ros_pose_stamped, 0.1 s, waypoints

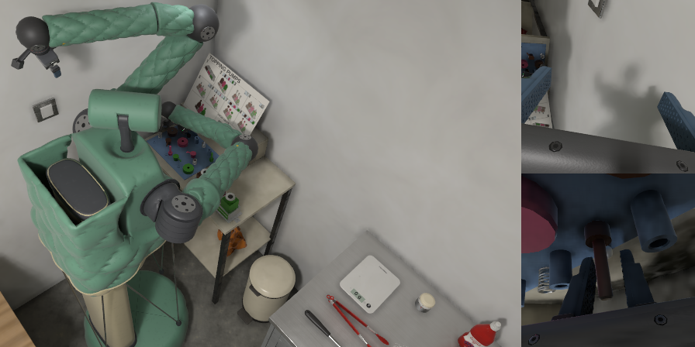R 643 370 32, 54 -29 -79, 47 88 0, 26. L 7 366 748, 23 51 -83, -12 86 50, 110. Base. Camera -418 -879 1713, 52 38 -76, 72 -68 15
right_pose: {position: {x: 0.6430, y: 0.3705, z: 0.0325}, orientation: {x: 0.231, y: 0.916, z: -0.080, w: 0.317}}
right_gripper: {position: 0.0259}
left_pose: {position: {x: 0.0074, y: 0.3655, z: 0.7485}, orientation: {x: -0.027, y: 0.956, z: 0.263, w: 0.129}}
left_gripper: {position: 0.1100}
base: {forward: 0.0000, left: 0.0000, turn_left: 0.000}

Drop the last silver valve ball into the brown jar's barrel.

right_pose: {position: {x: 0.6473, y: 0.3670, z: 0.0224}, orientation: {x: 0.225, y: 0.918, z: -0.081, w: 0.316}}
left_pose: {position: {x: 0.0078, y: 0.3653, z: 0.7485}, orientation: {x: -0.027, y: 0.956, z: 0.264, w: 0.129}}
base: {forward: -0.0002, left: -0.0004, turn_left: 0.000}
